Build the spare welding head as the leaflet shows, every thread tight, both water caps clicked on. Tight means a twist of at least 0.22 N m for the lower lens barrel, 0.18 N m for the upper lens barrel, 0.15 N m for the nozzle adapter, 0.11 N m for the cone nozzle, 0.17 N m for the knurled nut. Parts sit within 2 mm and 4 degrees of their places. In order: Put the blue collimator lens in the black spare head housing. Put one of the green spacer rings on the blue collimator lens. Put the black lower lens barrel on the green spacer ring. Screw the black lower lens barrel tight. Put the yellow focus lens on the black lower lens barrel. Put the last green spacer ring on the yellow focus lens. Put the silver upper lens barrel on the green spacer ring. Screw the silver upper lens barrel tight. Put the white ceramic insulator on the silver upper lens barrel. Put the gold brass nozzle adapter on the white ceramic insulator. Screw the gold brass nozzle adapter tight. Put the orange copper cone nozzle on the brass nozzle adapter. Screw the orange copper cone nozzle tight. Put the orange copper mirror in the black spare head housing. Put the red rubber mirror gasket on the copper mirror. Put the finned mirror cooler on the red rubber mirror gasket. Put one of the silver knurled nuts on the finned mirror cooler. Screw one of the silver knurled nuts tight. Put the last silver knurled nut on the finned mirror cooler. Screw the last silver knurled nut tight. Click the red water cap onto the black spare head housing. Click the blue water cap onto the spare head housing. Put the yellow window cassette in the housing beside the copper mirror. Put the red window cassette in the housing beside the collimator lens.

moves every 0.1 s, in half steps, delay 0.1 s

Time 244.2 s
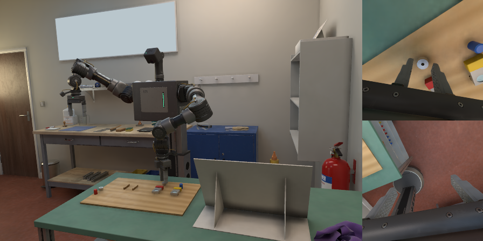C508 R332545670500600500411500546110e321465730 L469633601500600500548500412038e521535589

hold
hold
L500500500500500500462
hold
hold
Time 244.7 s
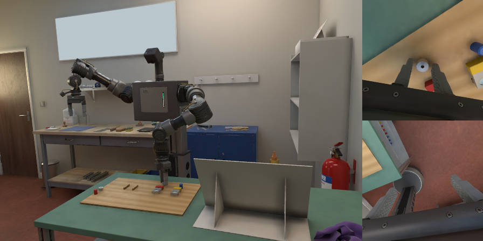C508 R332545670500600500411500546110e321465730 L469635601500600500548500412038e521536589

hold
hold
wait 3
L509486496500496500500e508482497
L522470493500492500500
L551456483498484501500
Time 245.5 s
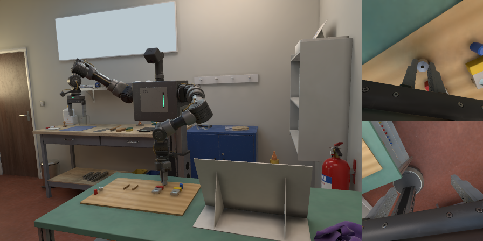C508 R332545670500600500411500546110e321465730 L470634601500600500549500413021e521536589

L580452476500478500500
L605450467500470500500
L615452463500464500500
L621456462500460500500
L620458460502458499500e614466543
